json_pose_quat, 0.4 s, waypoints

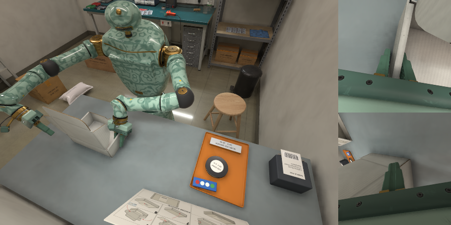R 685 -172 914, 2 68 -74, 0 -74 -68, 0. L 589 116 824, 49 -1 -87, -4 -100 -1, 19. Base. Camera 886 516 1534, -61 -24 -75, -34 94 -3
{"right": {"position": [0.685, -0.172, 0.914], "rotation": [0.364, -0.931, 0.006, -0.009], "gripper": 0.000}, "left": {"position": [0.589, 0.116, 0.824], "rotation": [0.000, 0.967, -0.020, 0.254], "gripper": 0.019}, "base": [0.000, 0.000, 0.000]}

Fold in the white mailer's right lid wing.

{"right": {"position": [0.684, -0.172, 0.914]}, "left": {"position": [0.602, 0.116, 0.820], "rotation": [0.000, 0.967, -0.022, 0.253], "gripper": 0.004}}
